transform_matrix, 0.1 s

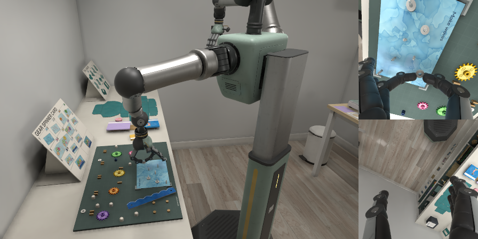R 557 -404 487, 0 0 -100, 0 100 0, 126, tips 0 -75 145, 23 74 147, 0 74 147, -23 74 147. L 309 420 48, -1 -4 -100, 36 93 -4, 10, tips 0 18 129, 23 -91 138, 0 -10 130, -23 -93 137. Base. Camera -521 988 744, 65 -63 -42, -69 -72 1
right matrix: -1.000 0.000 -0.003 0.557 0.000 1.000 0.001 -0.404 0.003 0.001 -1.000 0.487; gripper: 0.126; thumb: 0.000 -0.075 0.145; index: 0.023 0.074 0.147; middle: 0.000 0.074 0.147; ring: -0.023 0.074 0.147
left matrix: -0.935 0.356 -0.010 0.309 0.356 0.934 -0.043 0.420 -0.006 -0.044 -0.999 0.048; gripper: 0.010; thumb: 0.000 0.018 0.129; index: 0.023 -0.091 0.138; middle: 0.000 -0.010 0.130; ring: -0.023 -0.093 0.137
base: 0.000 0.000 0.000

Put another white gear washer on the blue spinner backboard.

right matrix: -1.000 0.000 -0.002 0.557 0.000 1.000 0.001 -0.404 0.002 0.001 -1.000 0.488
left matrix: -0.920 0.393 -0.014 0.263 0.393 0.919 -0.043 0.413 -0.003 -0.045 -0.999 0.046; gripper: 0.000; thumb: 0.000 0.015 0.128; middle: 0.000 -0.007 0.129; ring: -0.023 -0.096 0.135
